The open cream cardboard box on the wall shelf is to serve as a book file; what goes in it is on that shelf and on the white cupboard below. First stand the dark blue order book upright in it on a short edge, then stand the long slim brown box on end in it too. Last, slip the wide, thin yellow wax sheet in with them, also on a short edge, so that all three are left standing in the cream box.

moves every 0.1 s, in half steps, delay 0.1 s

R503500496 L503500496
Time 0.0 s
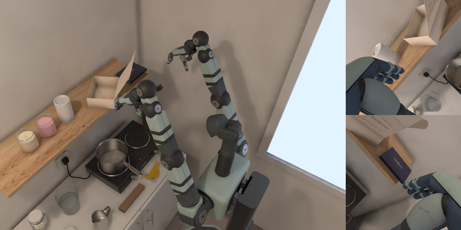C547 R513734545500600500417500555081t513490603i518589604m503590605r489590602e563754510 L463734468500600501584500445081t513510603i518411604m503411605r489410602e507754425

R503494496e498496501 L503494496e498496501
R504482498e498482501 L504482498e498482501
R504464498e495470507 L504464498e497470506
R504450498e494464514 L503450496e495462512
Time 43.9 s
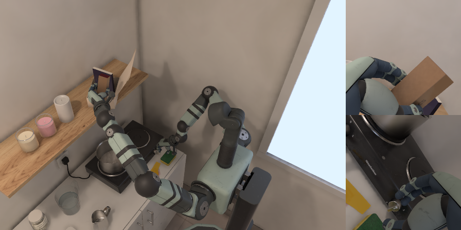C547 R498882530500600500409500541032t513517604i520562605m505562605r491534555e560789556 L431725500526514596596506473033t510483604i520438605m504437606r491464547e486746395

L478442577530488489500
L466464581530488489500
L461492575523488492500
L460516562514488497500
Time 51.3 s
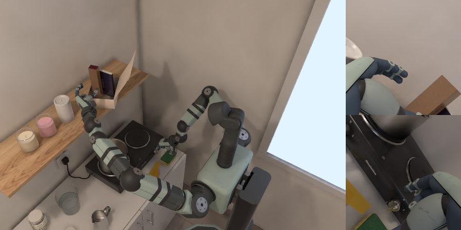C547 R498882530500600500409500541060t513490603i513587604m505537563r491534555e560789556 L412744510527487596596499473063t513498605i520423605m506423605r491466555e470762405

Rt500509500i500494501 L535506468492510489500t500495500i500505500m500505500
Rt500511496i500491497 L564514441483518482500t500492500i500508500m500508500
Rt500511490i500492491 L582528432481520476500t500489500i500511500m500510500
Rt500511488i500493489 L587544442480522475500t500489500i500511500m500511500
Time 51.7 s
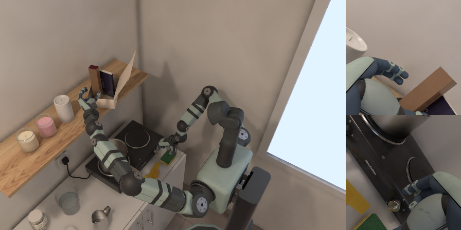C547 R498883530500600500409500541045t513500602i513578606m505537563r491534555e560789556 L420746503534492594593488465052t513493605i520429605m506429605r491466555e474759391

Rt500506493i500494488 L585560459480520475500t499500500i500501500m500501500
Rt500504495i500497494 L581570473480520475500t500491499i499505500m499505499r500500499
Ri500498497 L578576481480518475500t500501500i500502500m500502500r500500501
Rt500506499i500496501m500500499r500500499 L576580485481516474500t500496500i500505500m500505500
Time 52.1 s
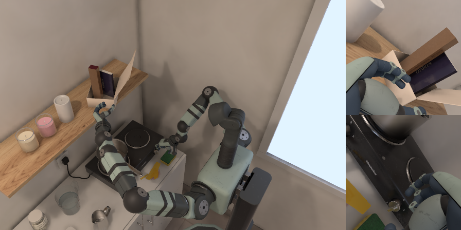C547 R498882530500600500409500541032t513509592i513570593m505537563r491534555e560789556 L438760495546497589583465456037t513485604i520436606m505436605r491466555e476759379

Rt500500499i500499499r501500500 L575582483481516474500t500496500m500502500r500500501
Rt500503500i500496499r500500499 L573584484482514475500t501481496i499509498m500508498r500500498
Rt500507499i501492497m500500498r500500498 L569586486481512476500t500498500i500501500m500501500r500500499
Rt500499499i500501499m500500501r500500501 L568590487481512476500i500499500e490524490
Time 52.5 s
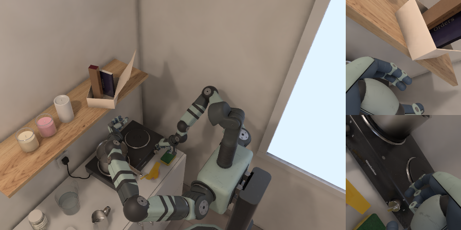C547 R498882530500600500409500541028t513511591i513567592m505537562r492534555e560789556 L454778492554498584570445454021t513476603i519443605m505442604r491466555e477762374

Rm500500501r500500501 L566590488482512475500r500500501
L563592487484510474500
L562592485484510474500
L564592484484508474500
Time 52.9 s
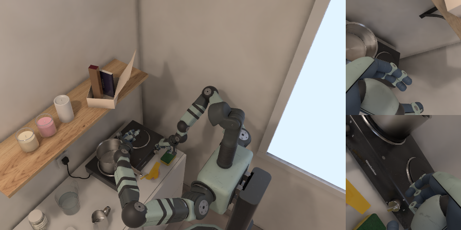C547 R498882530500600500409500541030t513510591i513568591m505537562r492534555e560789556 L467797489560498580554428457029t513481605i520440605m506440605r491466555e474768372

L563592482487506475500
L563592482486506474500
L560594482488504473500
L558596481488502473500
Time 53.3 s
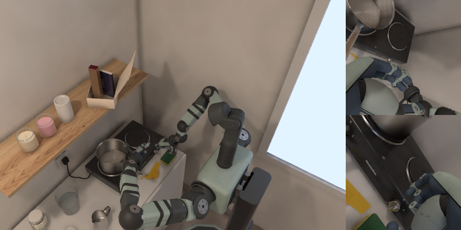C547 R498882530500600500409500541030t513510591i513569591m505537562r492534555e560789556 L480817485563494577537415463030t513482605i520440605m506440605r491466555e470774373

L555598480488498473500
L552600479489496474500
L546602480490494476500
L540602481491492478500
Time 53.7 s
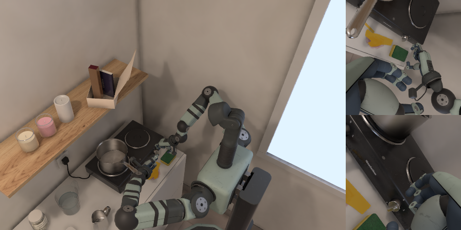C547 R498882530500600500409500541030t513510591i513569591m505537562r492534555e560789556 L491838481560488579520406471030t513482605i520440605m506440605r491466555e465783376

L536604483491488482500
R500502500 L532606483488488486500
R496518497 L530608484487488489500
R493534495 L528608485487488493500
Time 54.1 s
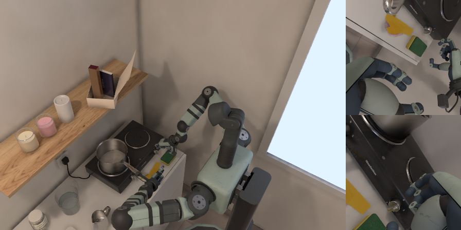C547 R498883530499600500409500541030t513510591i513569591m505537562r492534555e559790556 L498860478552488584510403480030t513482605i520440605m505440605r491466555e461797383

R490544494e480540497 L530606489486488496500
R488544495500498500500 L529606491486488496500
R490544494 L531606495486488496500
R490542494500498500500 L533606498486488496500
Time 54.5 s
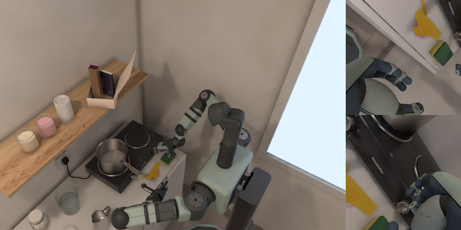C547 R495892529500600500409500541030t513510591i513569591m505537562r492534555e555797555 L503884476544494590507401490030t513482605i520440605m505440605r491466555e459813391

R489542492 L531606504485486497500
R489544492 L530604509484482495500
R489544492500498500500 L522602520484478495500
R490540494 L516596526482474496500e533578541
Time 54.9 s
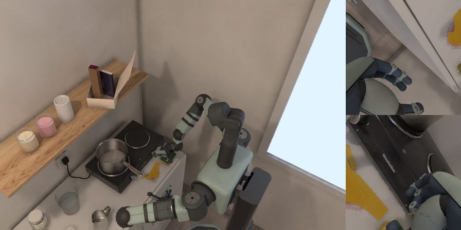C547 R493902528500600500408500540030t513510591i513569591m505537562r492534555e550804552 L509907477534503594504400501030t513482605i520440605m505440605r491466555e464831401

R494524497 L508560519487482498500
R499508498
L502502499
hold
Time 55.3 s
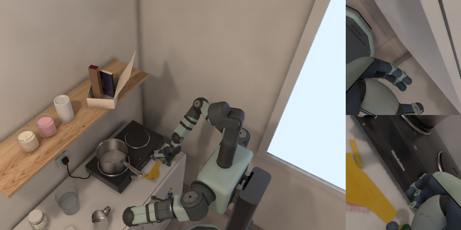C547 R491906527500600500408500539030t513510591i513569591m505537562r492534555e549806551 L510917481524509597502400508030t513482605i520440605m505440605r491466555e467838404

R500502500
R494522506
R490542510
R490548507
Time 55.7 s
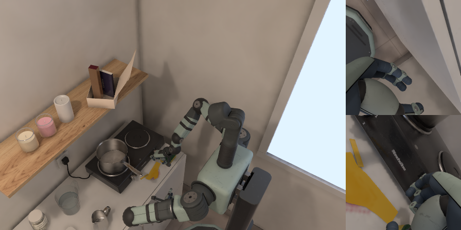C547 R490910528500600500408500539030t513510591i513569591m505537562r492534555e548809550 L510918481524509597502400509030t513482605i520440605m506440605r491466555e467838405

R495544503e495538491
R498536501
R500526500
R502514499
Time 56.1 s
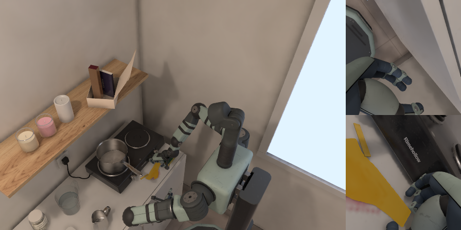C547 R489918529500600500408500539030t513510591i513569591m505537562r492534555e547816549 L510917481524509597502400509030t513482605i520440605m505440605r491466555e467838405

hold
hold
hold
Rt500503500i500497501
Rt501505500i501495501
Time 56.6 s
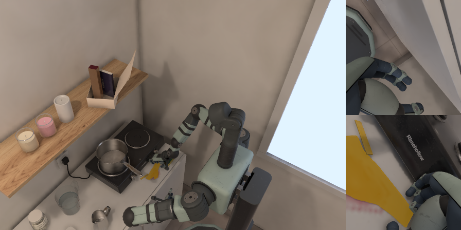C547 R488919529500600500408500539030t513510591i513569591m505537562r492534555e547816548 L510917481524509597502400509030t513482605i520440605m505440605r491466555e467838405

hold
Rt501505500i501495501
Ri500495501
hold
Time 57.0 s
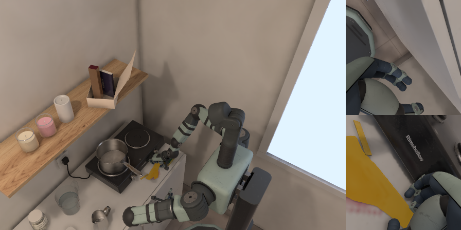C547 R488919529499600500408500540023t513515590i514564591m505537562r492534555e547816548 L510917481524509597502400509030t513482605i520440605m505440605r491466555e467838405

Ri500495501
Rt500501500i500495501
Rt500502500
Rt500501500i500500501
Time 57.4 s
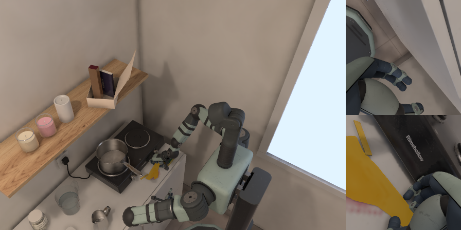C547 R488919529499600500408499540019t514517591i514560591m505537562r492534555e547816548 L510917481524509597502400509030t513482605i520440605m505440605r491466555e467838405

Ri500498499m500500499
Rt500504499i501495499m500500497r500500498
Rt500505498i501493498
Rt500505499m500500497r500500497
R510504502i501492498m500500497
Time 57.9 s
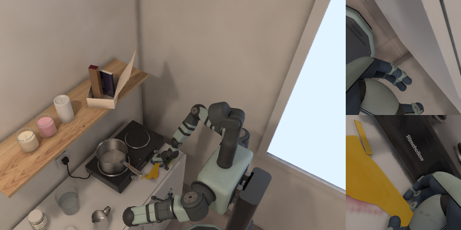C547 R488919529499600500408500540018t514518590i514560591m505537559r492534553e547816548 L510917481524509597502400509030t513482605i520440605m505440605r491466555e467838405

R518502509r500500498
R524502510m500500497r500500498
R522502504
R516502500t500506498m500500498r500500498
